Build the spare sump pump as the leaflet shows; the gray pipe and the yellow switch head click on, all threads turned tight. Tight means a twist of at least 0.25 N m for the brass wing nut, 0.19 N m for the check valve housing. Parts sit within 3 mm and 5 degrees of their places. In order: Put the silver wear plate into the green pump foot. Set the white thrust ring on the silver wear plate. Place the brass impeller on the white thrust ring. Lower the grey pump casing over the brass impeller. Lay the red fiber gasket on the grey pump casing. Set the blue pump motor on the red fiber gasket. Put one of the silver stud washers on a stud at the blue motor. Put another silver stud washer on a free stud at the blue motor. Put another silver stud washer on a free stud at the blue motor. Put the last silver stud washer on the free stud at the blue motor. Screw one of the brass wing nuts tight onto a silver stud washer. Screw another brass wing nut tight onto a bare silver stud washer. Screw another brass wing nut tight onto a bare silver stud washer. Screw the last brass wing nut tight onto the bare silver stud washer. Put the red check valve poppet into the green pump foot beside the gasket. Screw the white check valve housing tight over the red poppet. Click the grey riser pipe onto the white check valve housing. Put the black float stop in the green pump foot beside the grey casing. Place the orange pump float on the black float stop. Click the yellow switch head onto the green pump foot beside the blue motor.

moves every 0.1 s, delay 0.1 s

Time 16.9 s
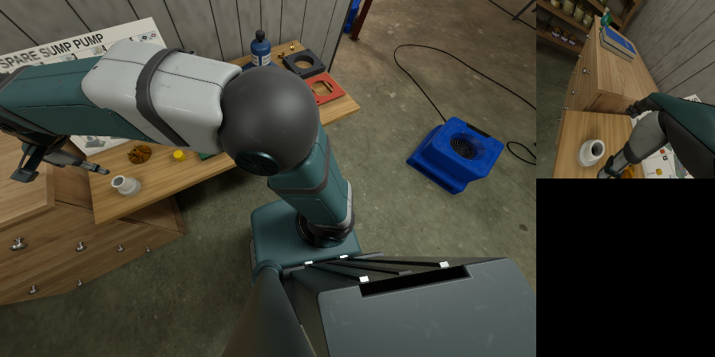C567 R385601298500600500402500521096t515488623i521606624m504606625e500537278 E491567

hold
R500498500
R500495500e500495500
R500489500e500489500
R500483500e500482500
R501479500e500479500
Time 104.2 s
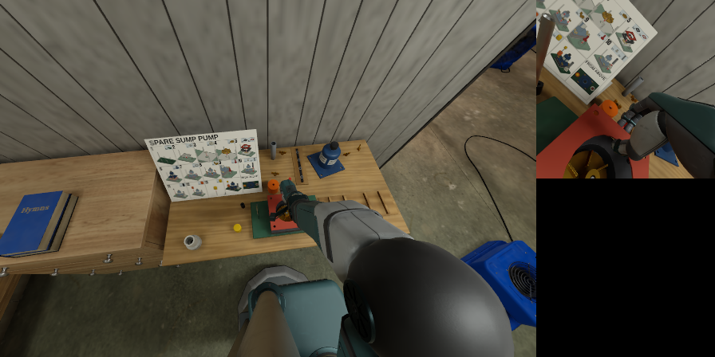C562 R517673319500600509488491599022t515528624i524565625m506564625e530546243 E583562

hold
R501502499
R501503499
R501503499
R500503500
R500503500
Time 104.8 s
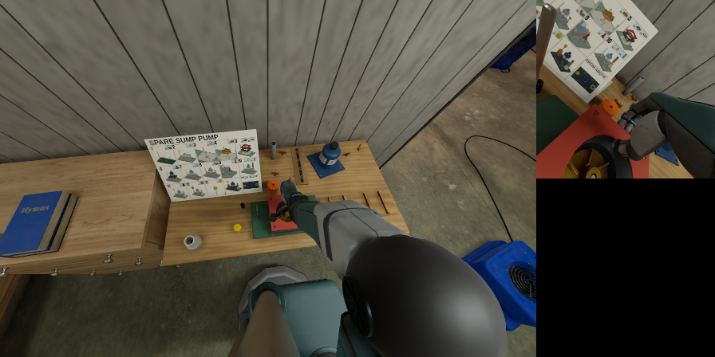C562 R518674319500600510488491599022t515528624i524565625m506564625e530547244 E583562

R500503500
R500503500
R500503500
R500503500
R500503499
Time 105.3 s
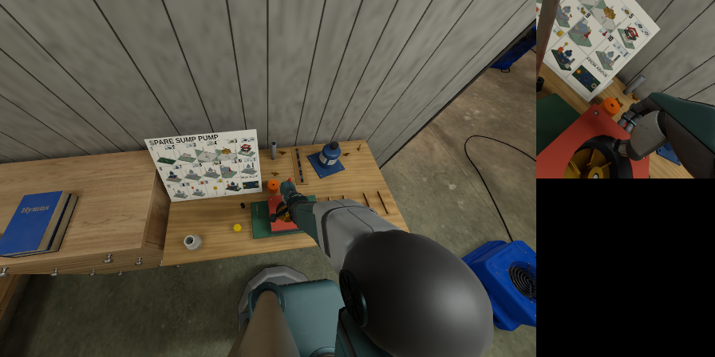C562 R518676319500600509488491599022t515528624i524565625m506564625e529548245 E583562

hold
hold
hold
R500503500
R500506500
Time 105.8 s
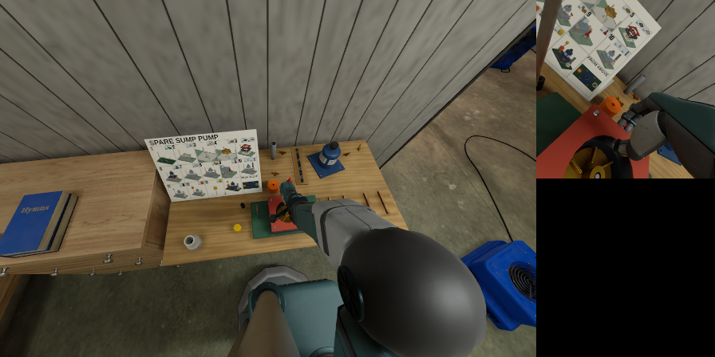C562 R518677319500600510488491599022t515528624i524564625m506564625e529548246 E583562

R501508500
R501508500
R500505500t500509498i499495498
hold
R500500499
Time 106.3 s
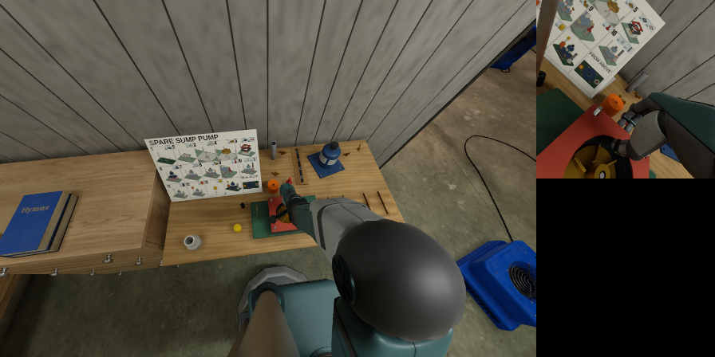C562 R518680319500600509488491599022t515528624i524564625m506564625e529550248 E583562

hold
hold
hold
Rt500505499i500498500m500498499
Rt500499500i500499500m500499500
Rt500498500i500502500m500502500
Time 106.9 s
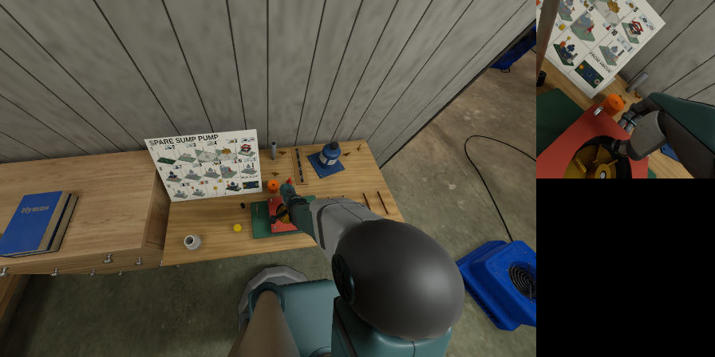C562 R518680319500600510488491599022t515527624i524564625m506565625e529551248 E583562

Rt500496500i500504500m500504500
hold
Rt500498500m500504500
Ri500501500
Ri500501500
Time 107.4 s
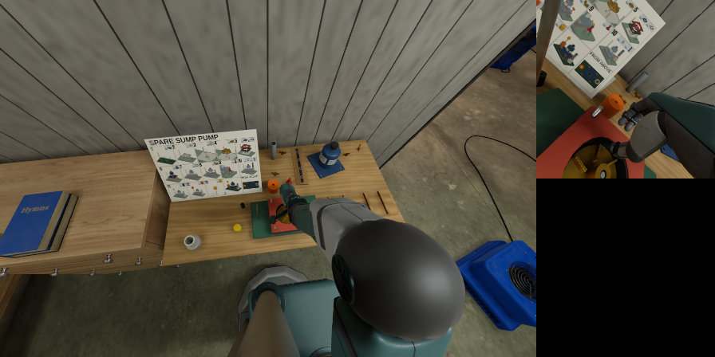C562 R518680318500600509488491599031t515523624i524568625m506569625e529550248 E583562

Ri500501500
Ri500501500
hold
Ri500501500
hold
R500496500t500488500i500512500m500512500
R501489501t500476500i500524500m500524500
R505480504500501500500t501470499i500529500m500533500
R510471509500502500500t501476498i500521499
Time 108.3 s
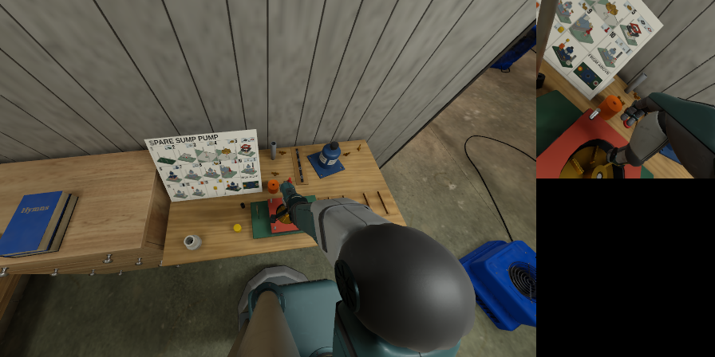C562 R518677319500600509488491599066t515507625i524588626m506588626e529549247 E583562

R516466517499504500500
R523465523499505500500i500505499
R530470529498507500500
R535479534498508500500
R538487537498508500500
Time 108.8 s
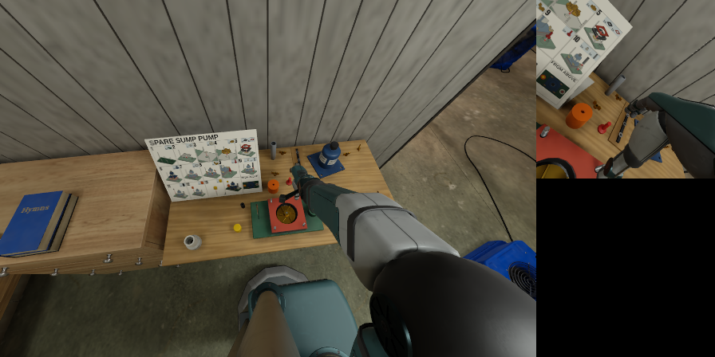C562 R529661330501600507497493600096t516488623i524606624m506606625e534544240 E583562

R538491538499507500500
R539491538499507500500
R539491537499507500500
R540491537499507500500
R539491537499506500500
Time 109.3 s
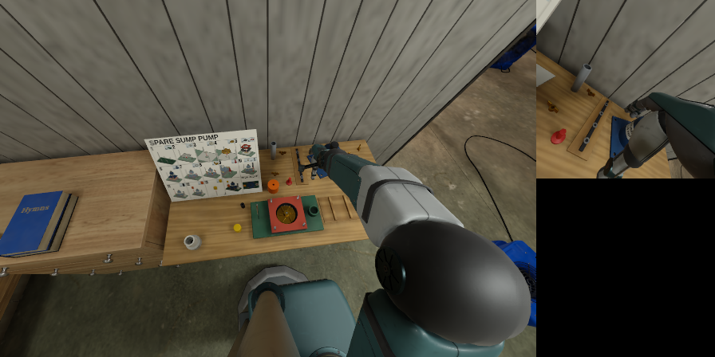C562 R548656349501600504510496599096t516488623i524605624m506606625e540550248 E583562

R539491537499506500500
R539491537499506500500
R538492536499505500500
R534492533499504500500
R529493527500504500500
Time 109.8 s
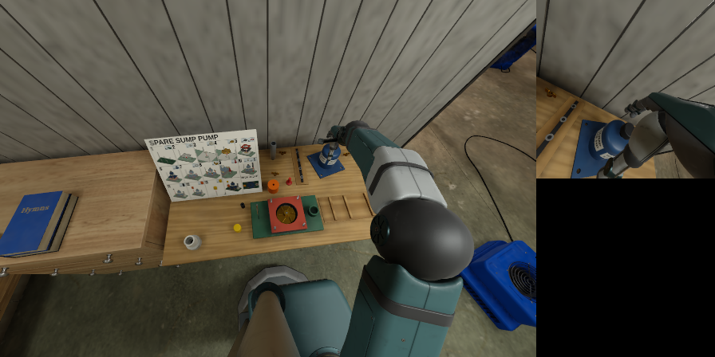C562 R567652368500600500520500598096t516488623i524605624m506606625e548562259 E583562

R521495520500503500500
R513497512
hold
hold
R500499499
